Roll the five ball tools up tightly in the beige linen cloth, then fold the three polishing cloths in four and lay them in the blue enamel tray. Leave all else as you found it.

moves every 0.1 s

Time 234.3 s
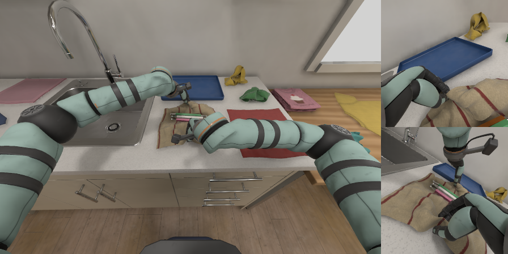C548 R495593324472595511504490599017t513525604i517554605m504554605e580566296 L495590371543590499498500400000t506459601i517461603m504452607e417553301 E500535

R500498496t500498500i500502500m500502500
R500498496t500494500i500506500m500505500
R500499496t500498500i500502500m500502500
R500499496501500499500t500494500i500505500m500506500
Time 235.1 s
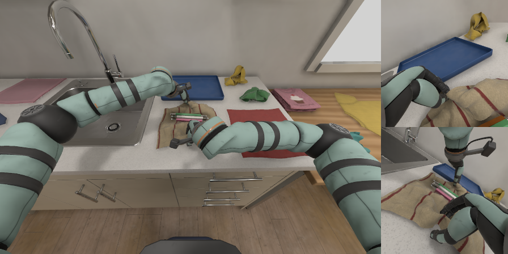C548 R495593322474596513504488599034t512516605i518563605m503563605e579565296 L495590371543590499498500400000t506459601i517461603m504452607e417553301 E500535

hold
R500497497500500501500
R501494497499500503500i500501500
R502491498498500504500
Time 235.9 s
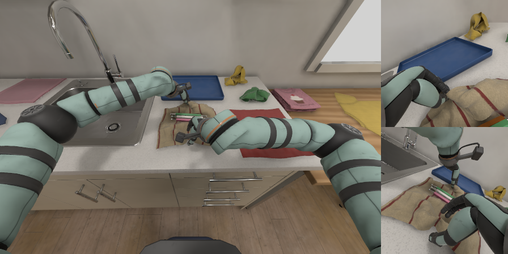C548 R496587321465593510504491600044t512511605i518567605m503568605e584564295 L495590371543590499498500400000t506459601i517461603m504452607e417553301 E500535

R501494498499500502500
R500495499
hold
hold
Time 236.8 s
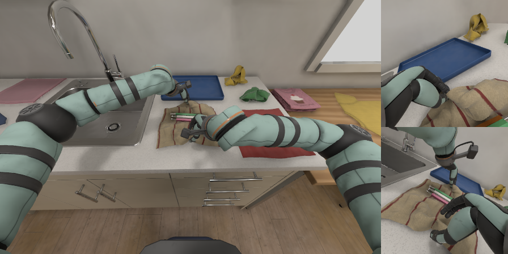C548 R498585321462592509504492600037t513516604i518564605m503566605e586563294 L495589371543590498497499400000t506459601i517461603m504452607e417552301 E500535

R509496501499500502500t500499500i500499500m500498500 L502490495498503500500
R510495501499500502500t500503500i500498500m500499500 L501490495498503500500
R511495502499500502500t501509498i500494499m500497499 L501490495499502500500
R512495503499500502500t500501500i500497500m500495500 L501490494499502500500
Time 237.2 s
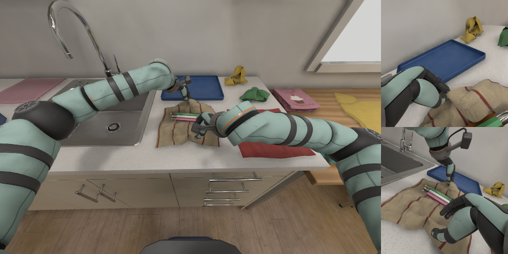C548 R503584322459591507505494600027t513522604i518560605m503563605e591563291 L496585369542590493493496400000t506459601i517461603m504452607e417551301 E500535

R513495503498501502500t500503500i500497500m500498500 L500491494498502501500
R513495502498501502500t499498501i500500501 L499492493
R512495503499500502500m500500501e511505492 L500492492499501501500
R512495503499500502500t500506499i500496499m500497500 L500492491
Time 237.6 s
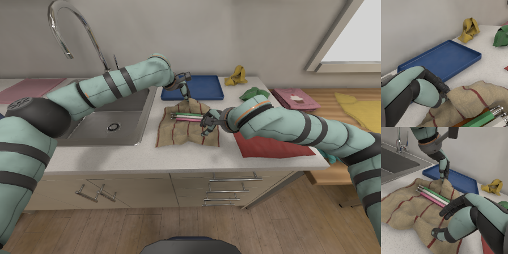C548 R508582324456590505505497600027t513520604i517559606m503562605e597563287 L495582366541591491491494401000t506459601i517461603m504452607e416548301 E500535

R512496503498500502500t500501500i500498500m500498500 L500492491499501500500
R510496503499500502500t500502500i500497500m500495500 L499493490e497493499
R508496503499501502500t500503500i500498500m500498500 L499494490499501501500e498494499
R507496503t501510497i500493498m500497499 L499496490e498498499
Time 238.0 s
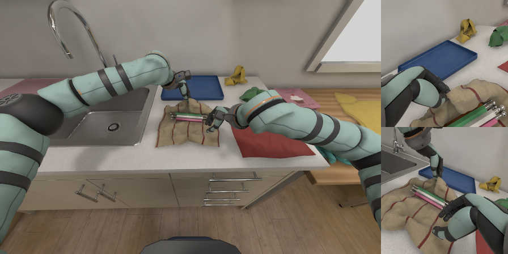C548 R512581325454589503506499600020t513524604i517556605m503558605e601564284 L495580363540591489490493401000t506459601i517461603m504452607e414546300 E500535

R507496503499500501500t500499500i501500500m500499500 L499498490
R505496503500500502500t500502500i500498500m500498500 L499499490
R504497504t499496502i500501501 L499499490501500500500
R505497504500500501500t500500501m500499500 L500500489501500501500
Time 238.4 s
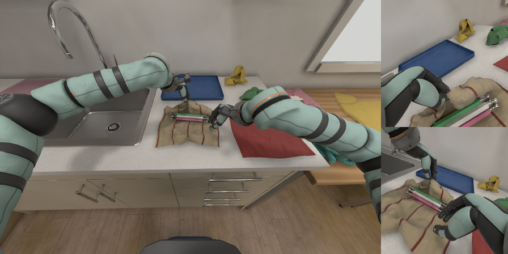C548 R515580328452588503506500600016t513526604i518553605m504556605e603564282 L495580358540591490490493401000t506459601i517461603m504452607e412545299 E500535

R505496504500500502500t501507498i500495499m500497499 L499500489
R505497504t500501500i500501500m500499500 L499500489501500500500
R504497504500500501500t500503499i500498499 L499501490
R503497504500500501500t499497501i500501501m500499501 L499502491501499501500
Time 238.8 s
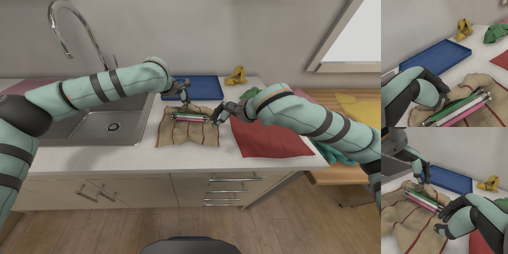C548 R517579330450587503506500600012t513529604i518552605m504554605e605564280 L495581354539591491490494401000t506459601i517461603m504452607e409545299 E500535

R503497504500500501500t500499500m500501500 L499503491501499501500
R504497504501500502500t500505498i500497499m500498499 L499503491502499501500
R503497504t500499500i500499500m500499500 L499504491
R503497503500500501500t500503499i500497499m500498500 L499504491502500500500
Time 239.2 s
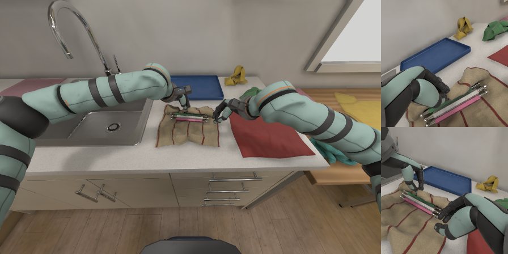C548 R519579332448585503506500600009t513530603i518550605m504553605e606565279 L494583351538592494492497400000t506459601i517461603m504452607e408545298 E500535

R502497502t500497502i500500501m500499501 L499504492502499501500
R501498502t500499501i500499500 L499504492502499501500
R501498501t501507498i500494498m500497499 L499502494
R500498500t500501500i500499500m500499500 L499501496
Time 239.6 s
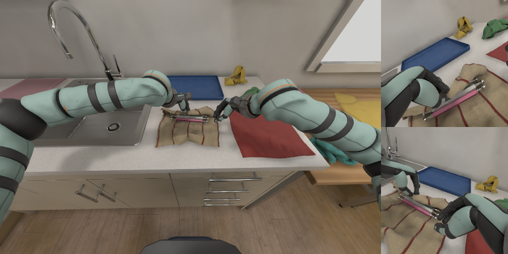C548 R520578333448585503506500600004t513532603i518547604m504551605e606564279 L494585348538593497493499400000t506459601i517461603m504452607e406546297 E500535

Rt500507498i500496499m500497499
Rt499496501i500503501m500499500
Rt500501500i500499500
Rt500496502i500503501
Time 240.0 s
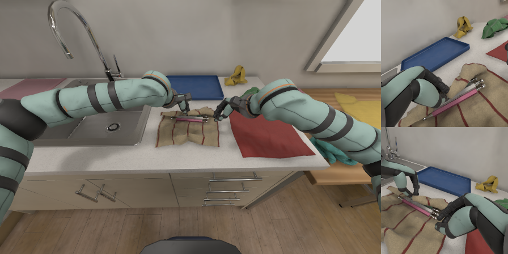C548 R520578334448585503506500600004t513532603i518548605m504550605e606564279 L494586348538593497493499400000t506459601i517461603m504452607e406546297 E500535

Rt500497501
hold
L500499499501500500500
Rt500499500i500501500
Rt500497500i500503500m500502500
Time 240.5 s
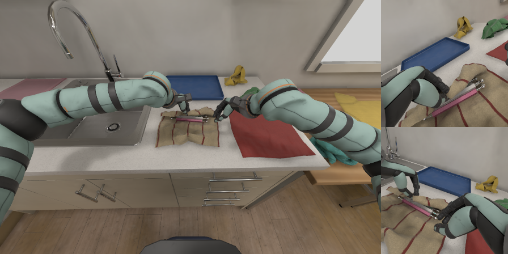C548 R520578333448585503506500600008t513529604i518549605m504550605e606564279 L494586348538593497493500400000t506459601i517461603m504452607e406547297 E500535

R499497500499500500500t500499500i500501500m500501500
R497495501498499500500t500495500i500505500m500505500 L499498498501499499500
R496494503498498500500t500498500i500502500m500502500 L499498498502499498500
R495493504497498499500t500494500i500506500m500506500 L499499498502499498500
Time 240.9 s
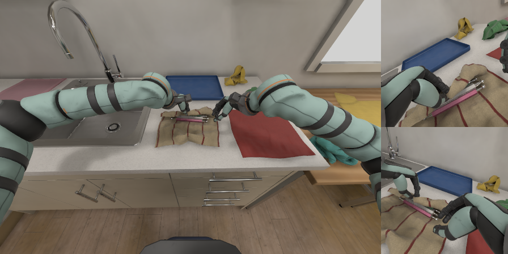C548 R519577334447585500504503600015t513525604i518553605m504553605e605563280 L494586348539592499494501400000t506459601i517461603m504452607e405547297 E500535

R495492505496498499500t500498500i500502500m500502500 L499499498502499497500
R494492506495498499500t500495500i500505500m500505500 L500498498502499497500
R493491506495497499500t500498500i500502500m500502500 L500498498502499497500
R493491507495497498500t500494500i500505500m500506500 L499499499502499497500
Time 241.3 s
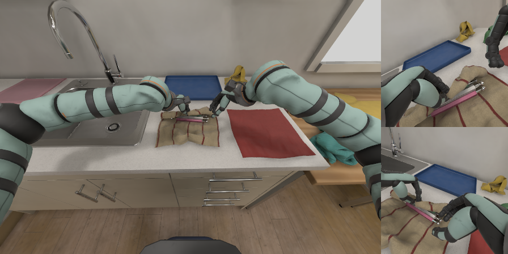C548 R517575337449586493501509600023t512522604i518557605m503557605e601560285 L494586348542591502495504400000t506459601i517461603m504452607e404549296 E500535

R492491507495497498500t500498500i500502500m500502500 L499499499503499497500
R492492507495497499500t500495500i500505500m500505500 L499498498503499497500
R493493507494496499500t500498500i500503500m500502500 L499499498502499498500
R494494508494497499500t500494500i500505500m500505500 L500499498501499498500
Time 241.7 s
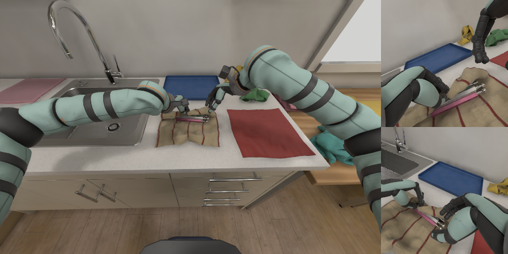C548 R514571341452586481496519598033t512517604i518562605m503563605e596556289 L494586348546588506497508400000t506459601i517461603m504452607e403551296 E500535

R493495508495497499500t500497500i500503500m500503500
R494497507496497498500t500495500i500505500m500505500 L500498499
R494499507495497498500t500498500i500502500m500503500 L500498499501500500500
R494499509494498498500t501495500i500505500m500504500
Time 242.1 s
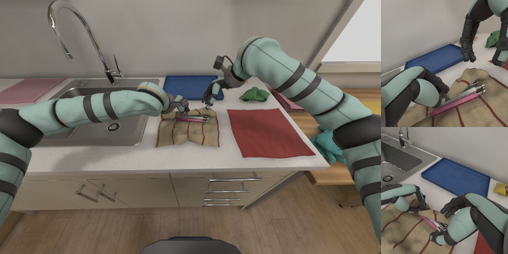C548 R511571344455585472491527596042t512512604i518567605m503567605e590554293 L494586348547588507498509400000t506459601i517461603m504452607e402551295 E500535

R493499510494498498500t501497500i500502500
R493500511495497498500t500494500i500505500m500504500
R493500511495497498500t500497500i500501500
R494501509495498499500t500495500i500505500m500505500
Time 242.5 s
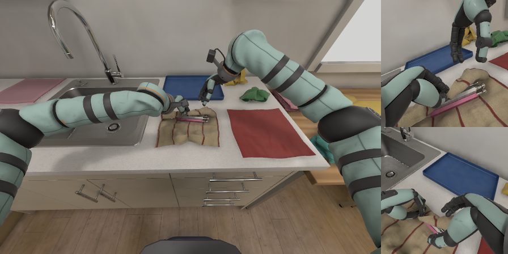C548 R508571349458583463489536593050t513508604i518571605m503571605e581552297 L494586348547588507498509400000t506459601i517461603m504452607e402551295 E500535

R495501508495498499500i500502500m500502500
R496501506496498499500t500495500i500505500m500505500
R497501504498499499500t500494500i500506500m500506500
R499503501
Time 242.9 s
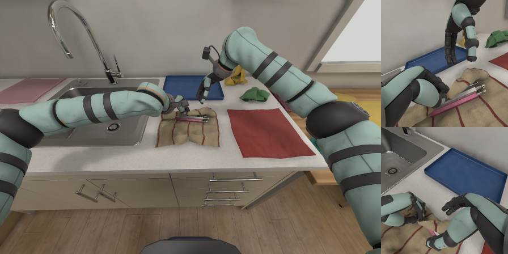C548 R506572353461580455486543589062t513502605i518576605m503577605e575551299 L494586348547588507498509400000t506459601i517461603m504452607e402551295 E500535

R500505498
R500508497
R500511497t500499500
R500513497
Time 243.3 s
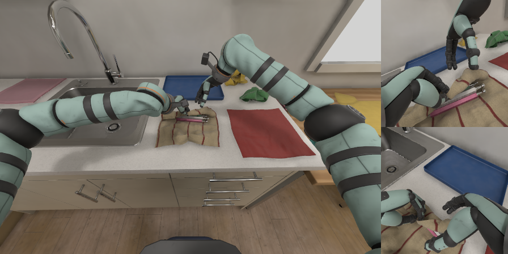C548 R506576352461581455487543589067t513499605i518579605m503579605e576553299 L494586348547588507498509400000t506459601i517461603m504452607e402551295 E500535

R500513496
R499510496
R500507497
R500503498
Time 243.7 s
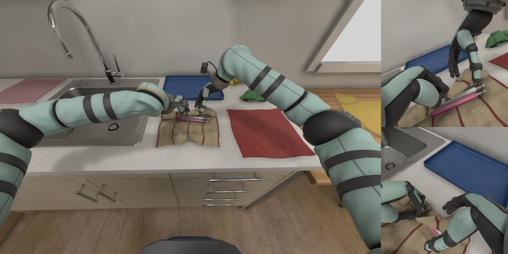C548 R506582351461581456487543589068t513499604i518579605m503579605e577557298 L494586348547588507498509400000t506459601i517461603m504452607e402551295 E500535

hold
hold
R500498496
R501498494
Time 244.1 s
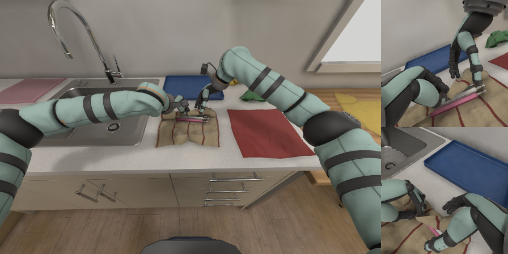C548 R506582351461581456487543589068t513499604i518579605m503579605e577557298 L494586348547588507498509400000t506459601i517461603m504452607e402551295 E500535

R501498492
R501498490
R501498489
R501498488
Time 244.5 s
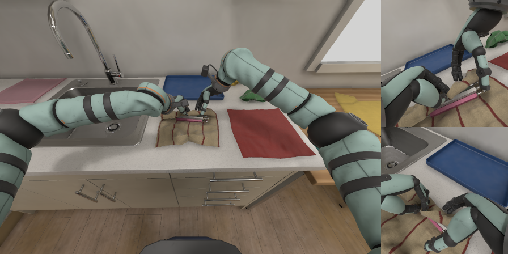C548 R506582347461581456487543590068t513499604i518579605m503579605e580557297 L494586348547588507498509400000t506459601i517461603m504452607e402551295 E500535

R502498489
R503498491
R503498491
R503499490
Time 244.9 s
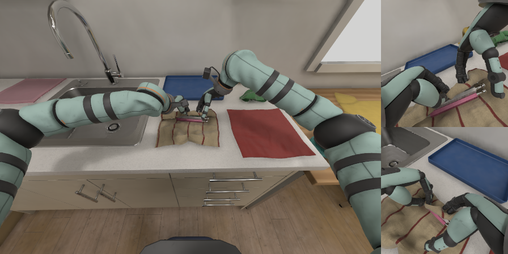C548 R507582343461581456487543589068t513499604i518579605m503579605e583557296 L494586348547588507498509400000t506459601i517461603m504452607e402551295 E500535

R503499491
R504499491
R504500491
R504500491
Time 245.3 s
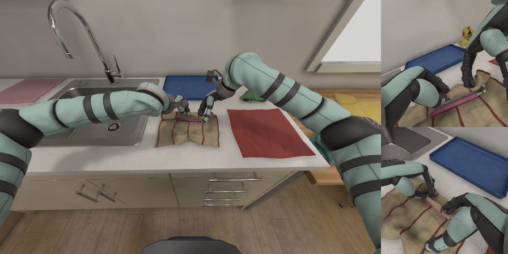C548 R509582340461581456487543589068t513499604i518579605m503579605e587557294 L494586348547588507498509400000t506459601i517461603m504452607e402551295 E500535

R505501491
R506502491
R506502491
R507502492
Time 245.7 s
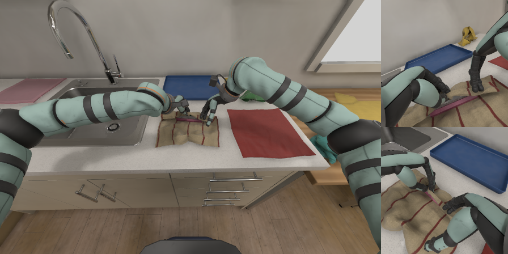C548 R511584336461581456487543589068t513499604i518579605m503579605e590558292 L494586348547588507498509400000t506459601i517461603m504452607e402551295 E500535

R508502494
R509502495
R511502495e506507495
R512502496
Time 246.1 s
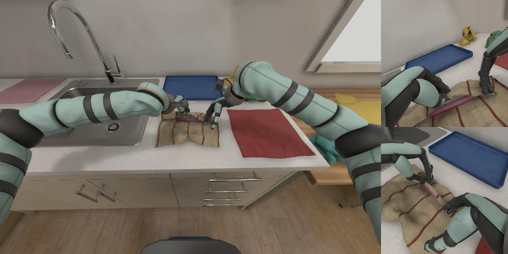C548 R515585334461581456487543589068t513499604i518579605m503579605e594560290 L494586348547588507498509400000t506459601i517461603m504452607e402551295 E500535

R509502496
R506500497
hold
R501499499
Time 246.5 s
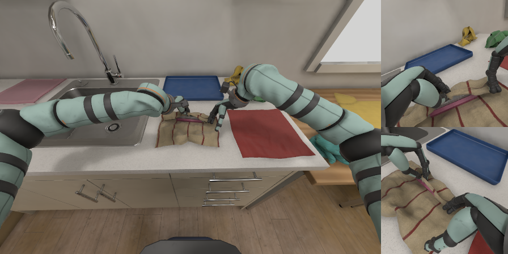C548 R518586333461581456487543589068t513499604i518579605m503579605e596561288 L494586348547588507498509400000t506459601i517461603m504452607e402551296 E500535

R500499499
hold
Lm500508496
R500497499 L500498498499500500500t507497500i500499500m500506497
R501495498 L500498498499500501500t507505502i501494502m500503498
R502493497 L500498499498501502500t507512503i501489502m500498498
